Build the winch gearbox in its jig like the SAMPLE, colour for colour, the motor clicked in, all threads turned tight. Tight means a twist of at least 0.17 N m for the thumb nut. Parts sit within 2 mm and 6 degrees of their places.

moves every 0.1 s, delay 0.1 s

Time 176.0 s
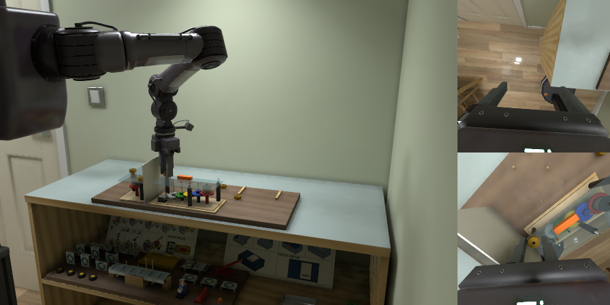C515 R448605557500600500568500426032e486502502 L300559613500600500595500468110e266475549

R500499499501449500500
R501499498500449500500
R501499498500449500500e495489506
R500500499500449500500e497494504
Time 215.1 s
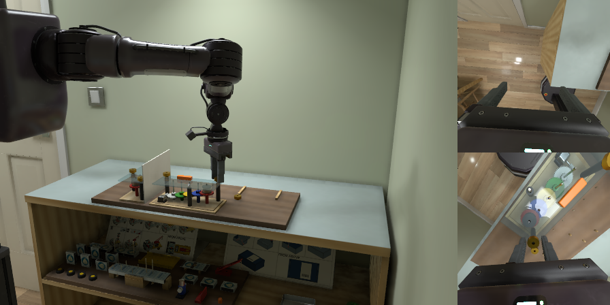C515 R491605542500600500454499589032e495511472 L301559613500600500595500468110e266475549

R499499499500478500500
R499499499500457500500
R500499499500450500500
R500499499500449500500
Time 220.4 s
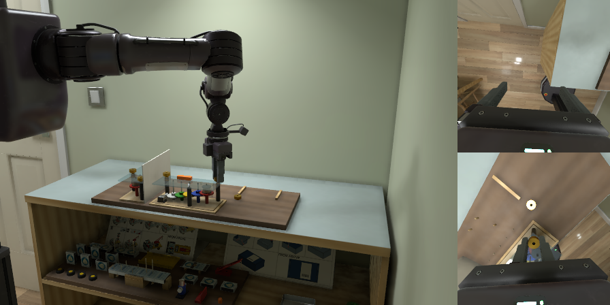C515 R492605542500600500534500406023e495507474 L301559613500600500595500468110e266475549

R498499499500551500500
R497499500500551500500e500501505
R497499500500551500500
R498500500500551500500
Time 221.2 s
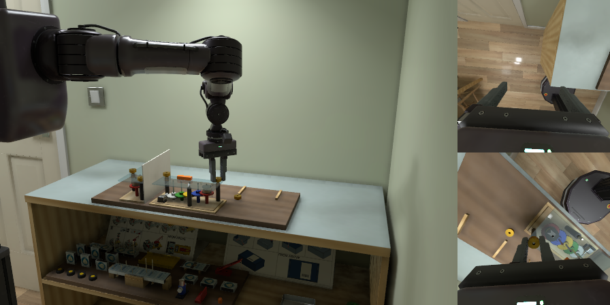C515 R491605542500600500403500475023e495511473 L301559613500600500595500468110e266476549

R498500501500551501500
R499500501500551500500
R499500500500551500500
R499500500501551500500e500502502
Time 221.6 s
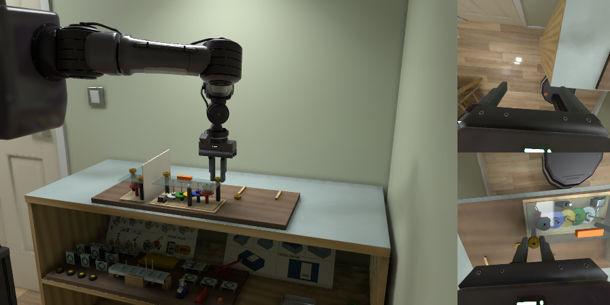C515 R491605542500600499414500550023e495512473 L300559613500600500595500468110e266475549

R499500500500548500509
R499500500500531500500
R499500499500512500500
hold
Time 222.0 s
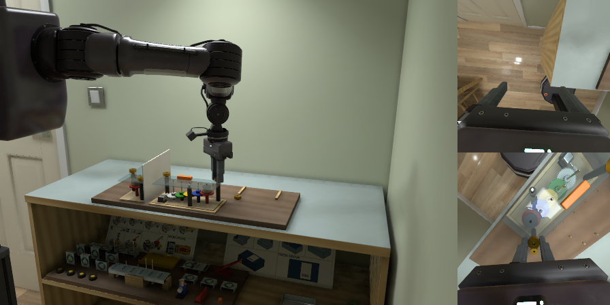C515 R491605542500600499453500588023e495512473 L300559613500600500595500468110e266475549

hold
R500499499
hold
hold
hold
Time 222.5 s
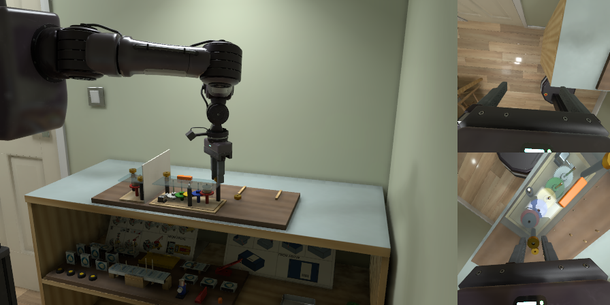C515 R491605542500600499455500589032e495512473 L300559613500600500595500468110e266475549

R499499499501478500500
R499499499501456499500
R500499499501449499500e500497503
R500499499500449500500
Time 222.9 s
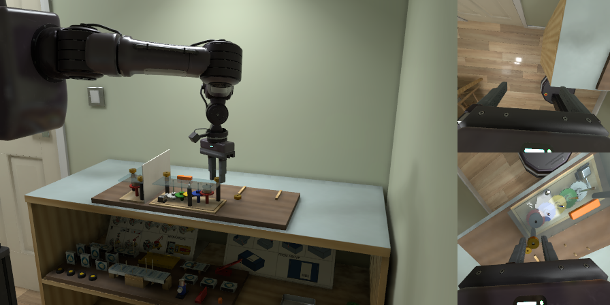C515 R491605542500600500416500555032e495512472 L300559613500600500595500468110e266475549

R500499499500449500500
R500499499500449500500
R500499499500449500500e500495504
R499499499500449500500
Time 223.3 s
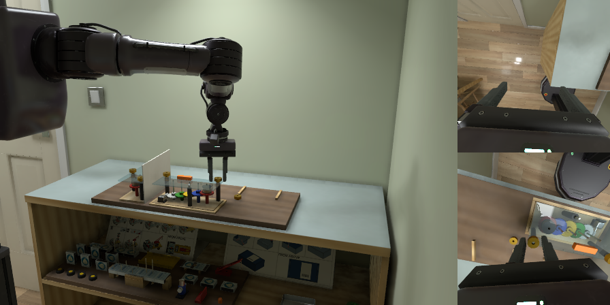C515 R491605542500600500402500480032e495510473 L301559613500600500595500468110e266475549

R499499499500449499500
R499500498500449499500
R500500499500448500500
R500499499500449500500e500495505
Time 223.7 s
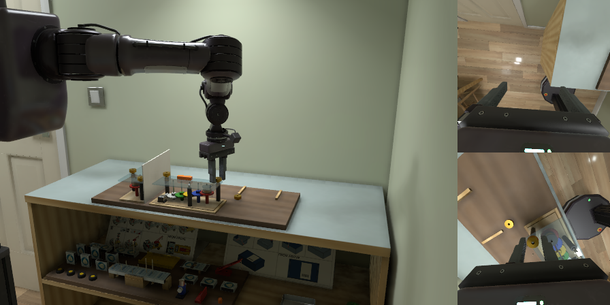C515 R491605542500600500437500422032e495509473 L300559613500600500595500468110e266475549

R500499499500449500500
R500499499500449500500
R500499499500449500500
R499499499501449500500e501495503
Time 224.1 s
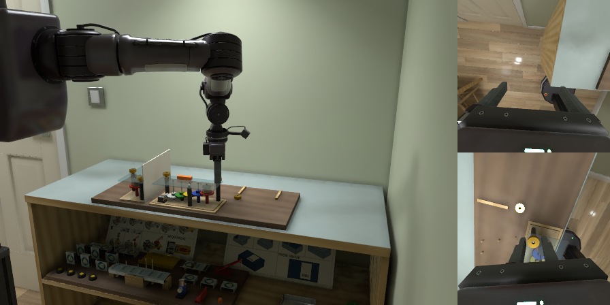C515 R491605542500600500510500401032e495508474 L300559613500600500595500468110e266475549

R499499499501449500500
R500499499500448500500
R500500498500449499500
R500499499500449499500
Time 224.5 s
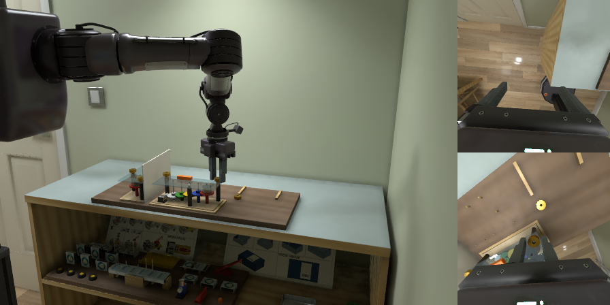C515 R491605542500600500584500445032e495506474 L300559613500600500595500468110e266475549

R500499499500449500500e500494504
R500499499500449500500
R500499499500449500500
R499499498500452500500
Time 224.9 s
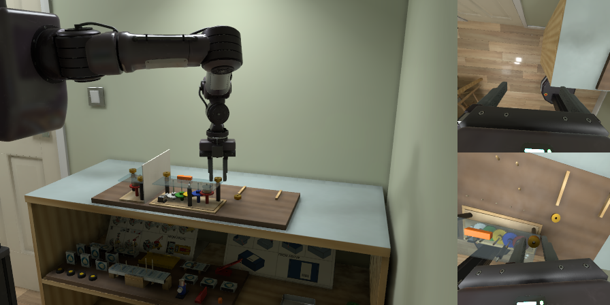C515 R491605542500600500599500511032e495504475 L300559613500600500595500468110e266475549

R499499499500471500500
R500499499500490500500
hold
R500499499500500500487
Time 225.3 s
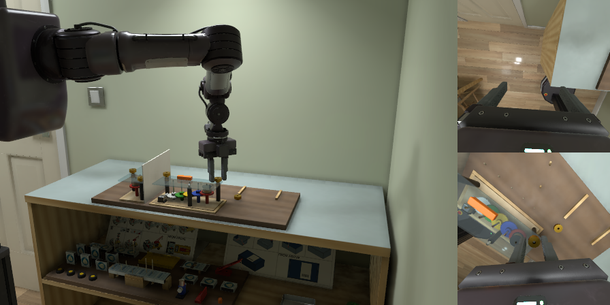C515 R491605542500600500589500545032e495504475 L301559613500600500595500468110e266475549

hold
R499500499
hold
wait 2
R499499499500504500500
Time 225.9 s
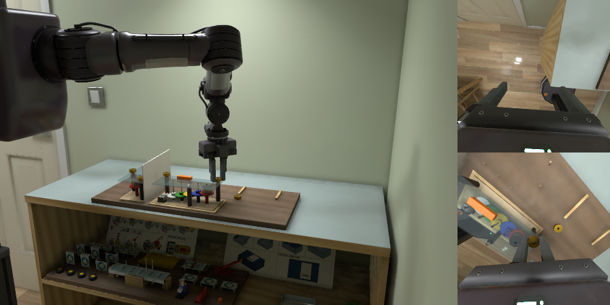C515 R491605542500600500589500545023e495504475 L301559613500600500595500468110e266475549

R499499499500522500500
R499499499501540500500e499501502
R499499499501548500500
R499499499500550500500
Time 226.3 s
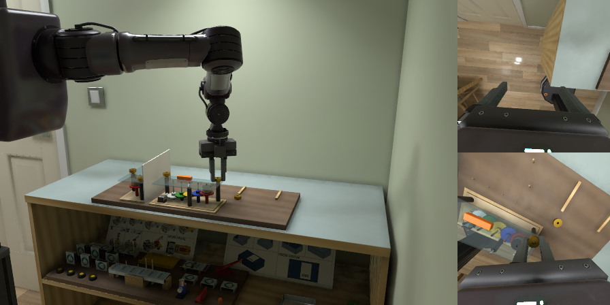C515 R491605542500600500600500505023e495505475 L301559613500600500595500468110e266475549

R499499499500551500500
R499499499500550500500
R500499499500550500500e500502503
R500499499501550500500
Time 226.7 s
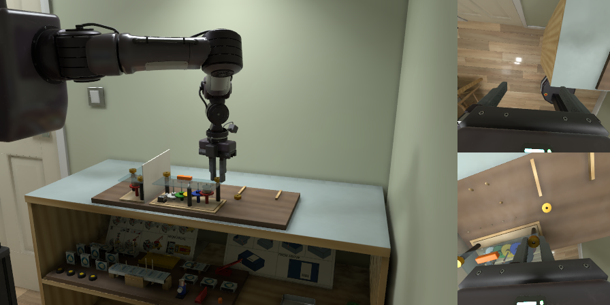C515 R491605542500600500581500442023e495506474 L301559613500600500595500468110e266475549

R499499499501551500500
R499499499500551501500
R499499499500550501500
R500499499500550500500e500501503
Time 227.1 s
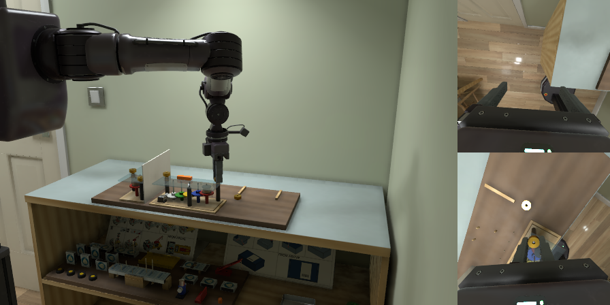C515 R491605542500600500508500400023e495508473 L301559613500600500595500468110e266475549

R500499499500550500500
R500499499500550500500
R500499499500550500500
R500499499500550500500
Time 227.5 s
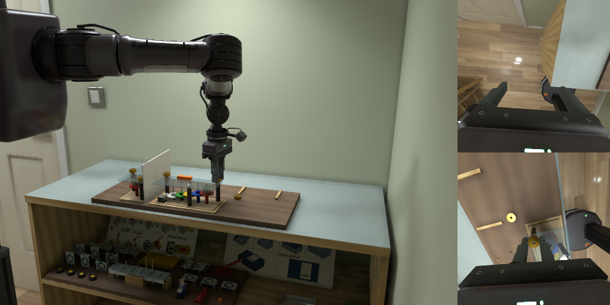C515 R491605542500600500444500417023e495509473 L300559613500600500595500468110e266476549

R499499499500550500500e500500504
R499499499500549500500
R499499499500540500500
R499499499500530500500
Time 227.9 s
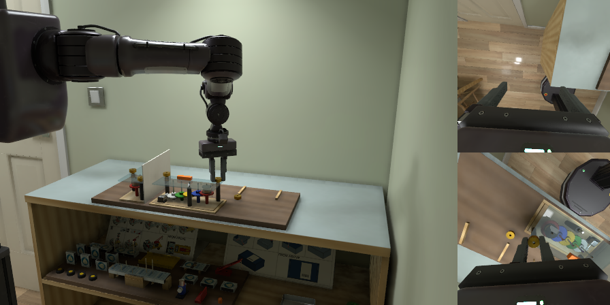C515 R491605542500600500401500486023e495510473 L301559613500600500595500468110e266476549

R499499499500526500500
R499499499500525500500
R499499499500525500500
R499499499500526500500
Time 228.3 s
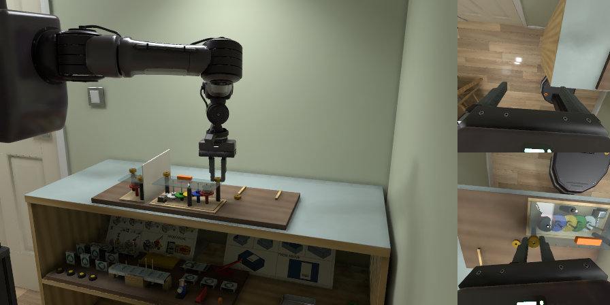C515 R491605542500600500403500524023e495511473 L301559613500600500595500468110e266476549

R499499499500526500500
R499499499501523500500
R499499499501514500500
R499499499500505500510
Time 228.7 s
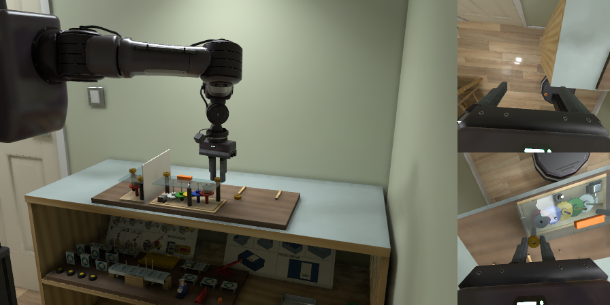C515 R491605542501600501417500556024e495512472 L301559613500600500595500468110e266476549

R499499499500501501508
hold
hold
hold
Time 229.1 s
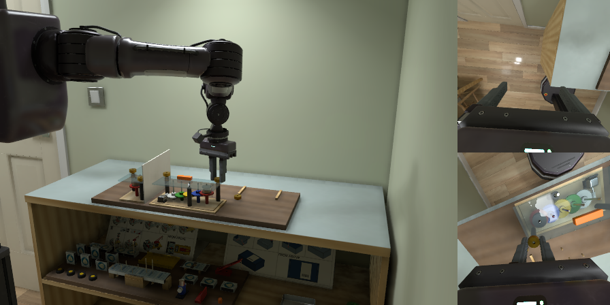C515 R491605542500600500418500558024e495512472 L301559613500600500595500468110e266476549

hold
hold
hold
R500492498
R502485499499499499500
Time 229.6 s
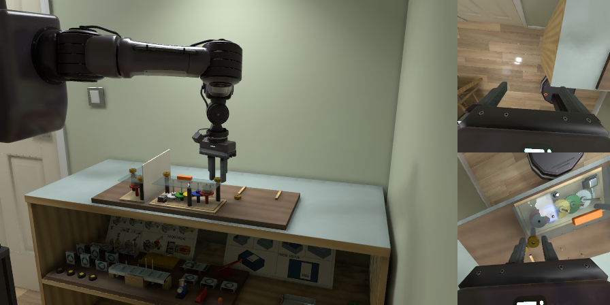C515 R491605542500600501418499558032e495512472 L300559613500600500595500468110e266476549

R509486504499490499500e499494508
R518492509500479500504e499494514
R524498511500472500500
R527504511500470500500
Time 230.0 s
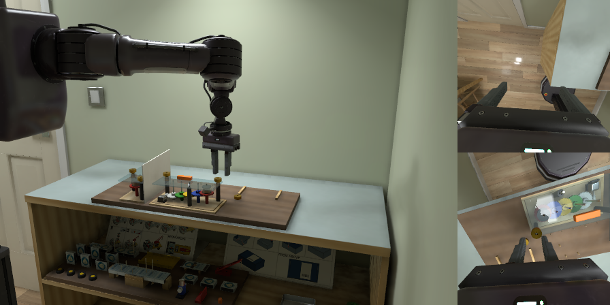C515 R495600544500600500410500544032e495510474 L300559613500600500595500468110e266475549

R525516510500473500500
R520527508500477500500
R512530504500485500500
R505528501500493499500
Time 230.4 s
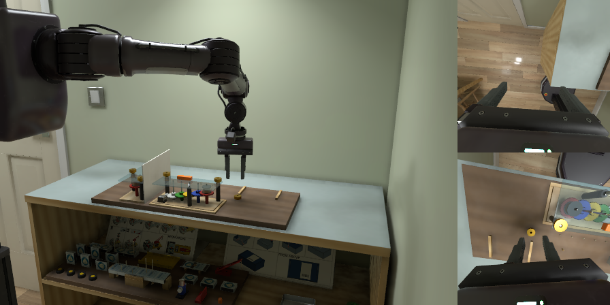C515 R507609550499600499400499502036e493513483 L301559613500600500595500468110e266475549

R501521500
R500513499
R499506499501500500500
hold
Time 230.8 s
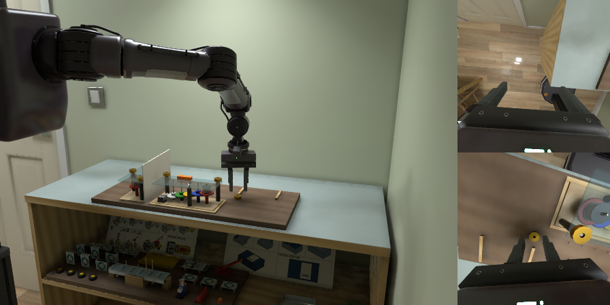C515 R508617550500600499400500498036e492515485 L301559613500600500595500468110e266475549

hold
hold
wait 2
R499499500
hold
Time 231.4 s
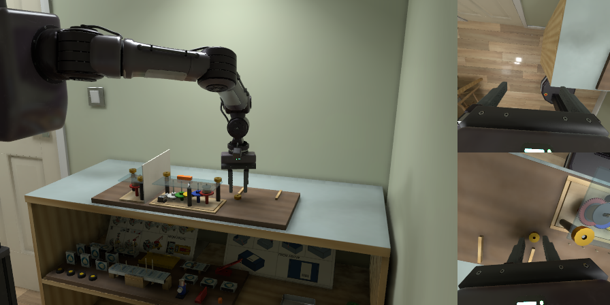C515 R508618550500600500400500498036e492515485 L301559613500600500595500468110e266475549

hold
hold
R499505498
R499511498
R499513498
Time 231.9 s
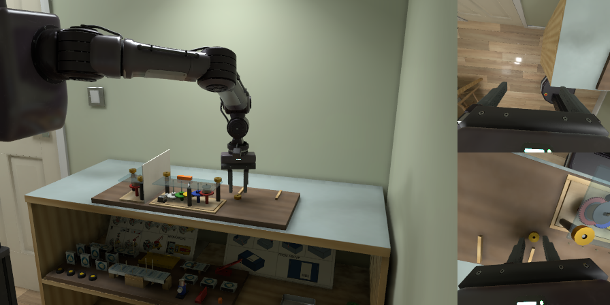C515 R507618550500600500400500498036e492516485 L300559613500600500595500468110e266475549

R499511499
R500507499
hold
R499499499
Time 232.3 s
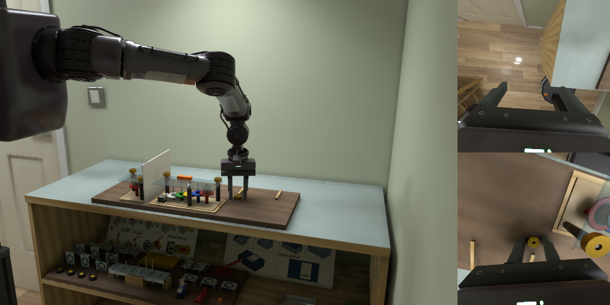C515 R507624550500600500400500498036e492518487 L301559613500600500595500468110e266475549

R499498499500500500464
hold
hold
hold
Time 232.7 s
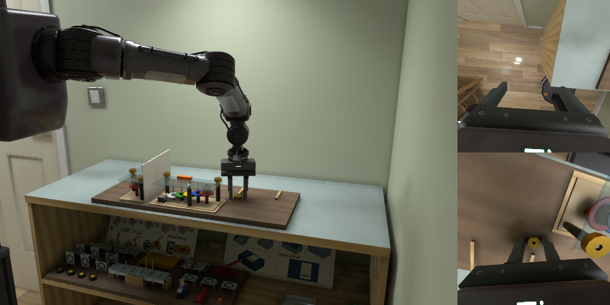C515 R507623550500600500400500498036e492518487 L301559613500600500595500468110e266475549

hold
hold
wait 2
R499490499e500494502
R499479499501498500500e503489499
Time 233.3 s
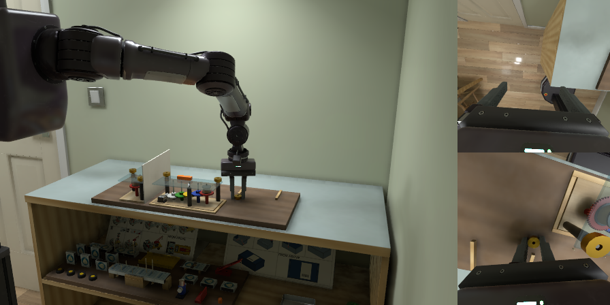C515 R507623550500600499400500498024e492517486 L301559613500600500595500468110e266475549

R497466497501493500500
R493458495500485500500
R489460494499475500500
R486469493499468500500
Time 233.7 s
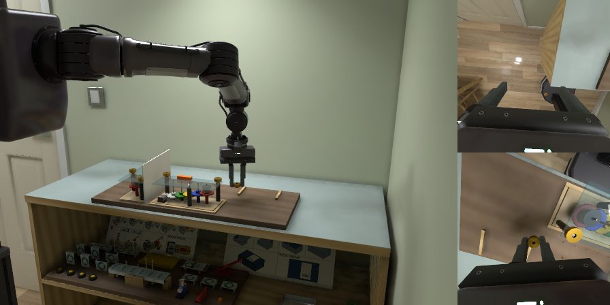C515 R506608549500600501402500481024e494510480 L301559613500600500595500468110e266475549

R485479493500465500500
R485485493500465500500
R485489493500465500500
R486491492500465500500e501493496 Le503500503
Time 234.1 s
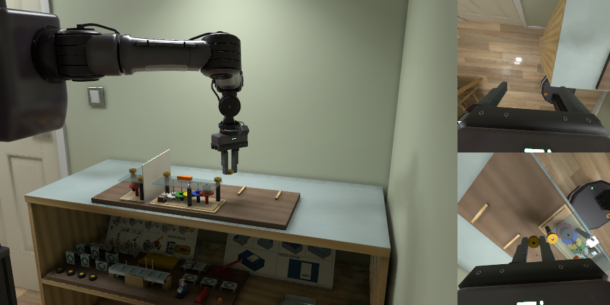C515 R500600547500600500421500439024e495507476 L300559613500600500595500468110e266475549

R486494492500465500500
R485495492500465500500
R485496492500464500500
R485497493500464500500
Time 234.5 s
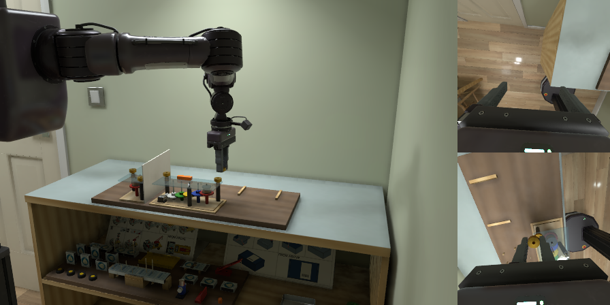C515 R493597543500600500470500404024e495505472 L300559613500600500595500468110e266476549

R485499492500465500500
R485499492500465500500
R486499492500465500500e499496500
R486499492500465500500
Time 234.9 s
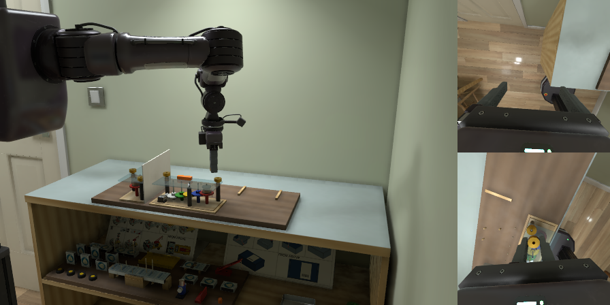C515 R487596540500600500518500402024e496505470 L301559613500600500595500468110e266476549

R485499492500464500500
R485500492500464500500
R486500493500465500500
R485500492500465501500
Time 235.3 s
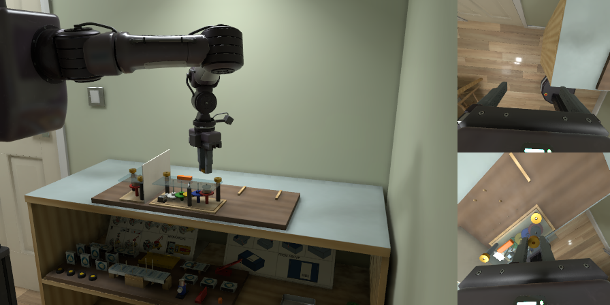C515 R481596537500600500567500426024e496504468 L300559613500600500595500468110e266476549

R485501492500465501500
R486501492500465500500
R487502493500466500500e500497502
R487503493500469500500e500497503
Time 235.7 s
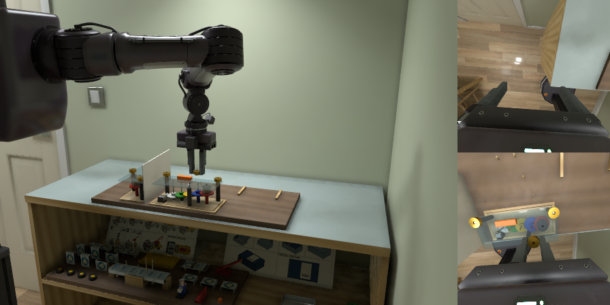C515 R475597534500600500596500471024e496505467 L300559613500600500595500468110e266476549

R489504494500474500500e500499504
R491506495500479500500
R494507496500485500500
R496507497500491500500
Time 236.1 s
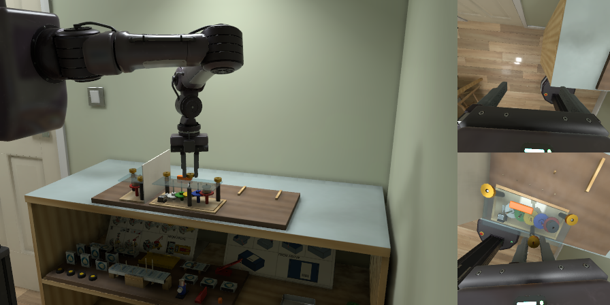C515 R470600532500600500599500514024e496504468 L300559613500600500595500468110e266475549

R498504498
R499501499501499500500
hold
R500499499500500500500
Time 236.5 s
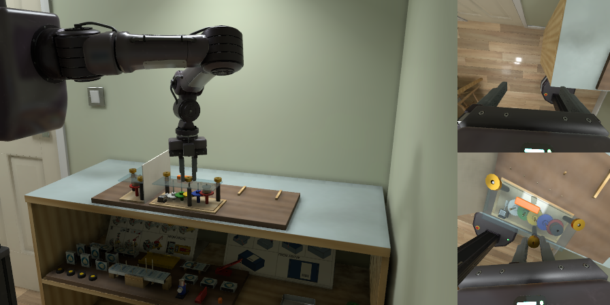C515 R469601532500600500598500520024e496505468 L300559613500600500595500468110e266475549

hold
hold
hold
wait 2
R500502499
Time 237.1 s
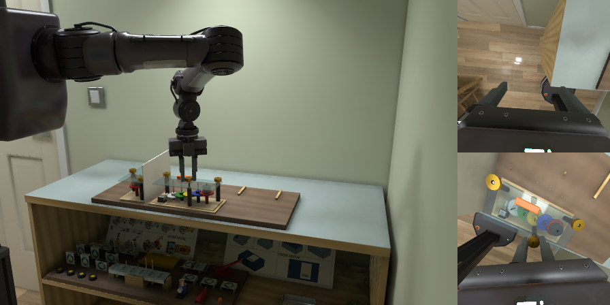C515 R469601532500600500598500520024e496505468 L300559613500600500595500468110e266475549

R501505499
R501506499
R500505499
R500504499
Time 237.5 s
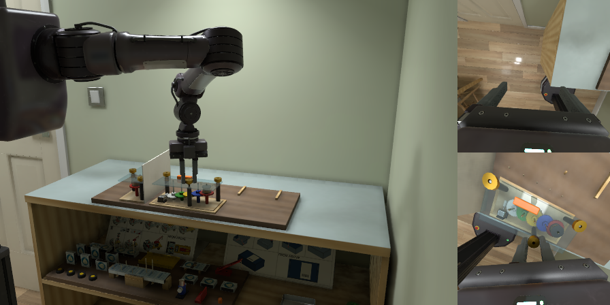C515 R469604532500600500598500520024e496505469 L300559613500600500595500468110e266475549

R500502499
hold
R500500499
hold
hold
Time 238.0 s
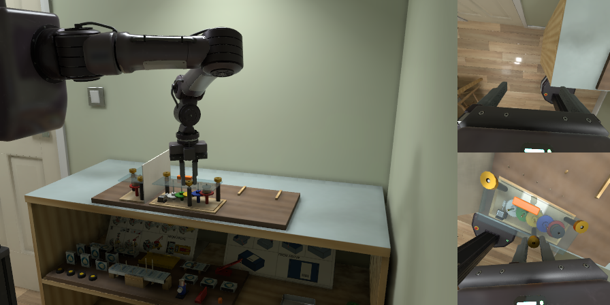C515 R469604532500600500598500520024e496506469 L300559613500600500595500468110e266475549

R500500499499521500507
R500500499499542500500
R500500499500549500500
R500500499500550500500e500500503 Le503500502
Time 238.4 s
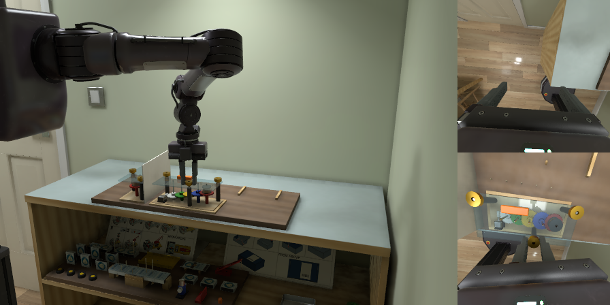C515 R469604532500600500598500479024e496506469 L300559613500600500595500468110e266475549

R500500499500550500500
R500500499500550500500
R500500499500550500500
R500500499500550499500
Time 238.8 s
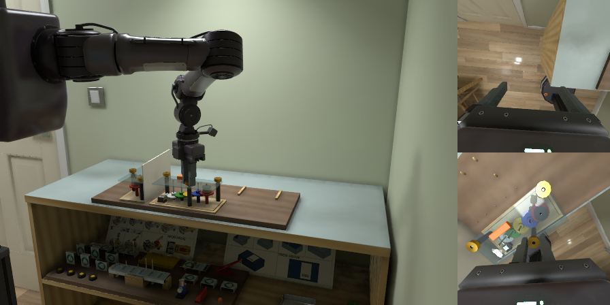C515 R469604532500600500556500417024e496507469 L300559613500600500595500468110e266475549

R500500499500549499500e500500505
R500500499500549500500
R500500499500550500500
R500499499500550500500
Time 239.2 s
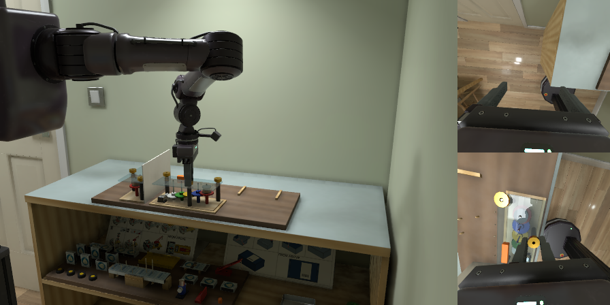C515 R469604532500600500484500401024e496508469 L300559613500600500595500468110e266475549

R500499499500550500500
R500499499500550500500
R500499499500550500500e500500504
R500499499499549500500
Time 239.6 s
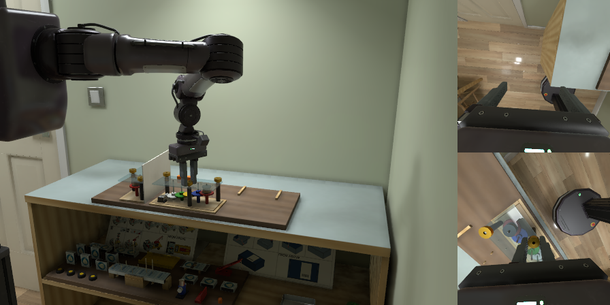C515 R469605532500600500420500440024e496509468 L300559613500600500595500468110e266475549

R500499499499549500500
R500500499500550500500
R500500499500550500500e500501502
R500499499500550500500
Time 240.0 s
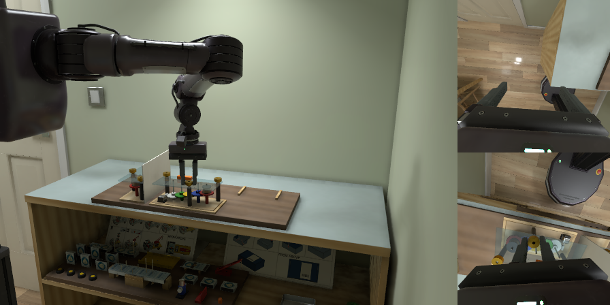C515 R469605532500600499401500512024e496510468 L300559613500600500595500468110e266475549

R500499499500550499500
R500499499500546499510
R500499499500530500508
R500499499500512500500
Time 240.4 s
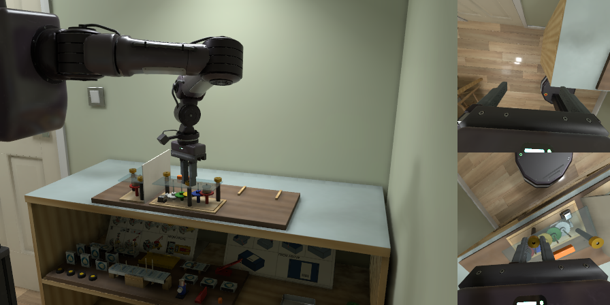C515 R469605532500600499434500575024e496511468 L300559613500600500595500468110e266475549

hold
hold
hold
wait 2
R499500499501477500500e500497503
